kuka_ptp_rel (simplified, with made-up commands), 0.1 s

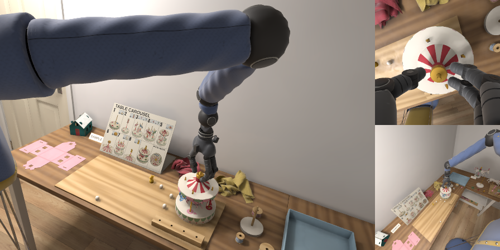R joints 104 38 -135 98 -53 6 -113, 769 -321 974, -1 -1 -100, -16 -99 1, 42, tips 0 -33 176, 15 32 178, -15 31 178. Torso joints 896. Base. Camera 16 -803 1645, 71 54 -45, 65 -76 10

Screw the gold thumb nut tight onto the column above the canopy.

PTP_REL {A1 -1.18, A2 0.82, A3 2.18, A4 -0.11, A5 -1.66, A6 -0.81, A7 -5.11}
GRIP(39.5)
SET_thumb({thumb_x 0.0, thumb_y 1.6, thumb_z 0.0})
SET_index({index_x 0.0, index_y -2.5, index_z 0.0})
SET_middle({middle_x 0.0, middle_y -3.1, middle_z 0.1})
